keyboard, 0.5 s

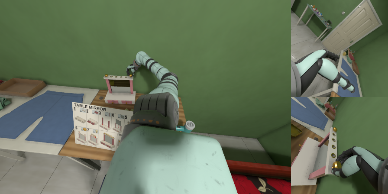R -103 458 713, -2 100 3, -86 -3 51, 20, tips 13 23 104, 18 56 105, 3 55 105. L -405 357 -122, -32 -1 95, 91 -29 31, 81, tips 13 10 103, 18 -89 104, 3 -89 105. Base. Head -80 45. Camera 720, 3 71 71, 100 -5 0

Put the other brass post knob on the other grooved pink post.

R> f10 x15
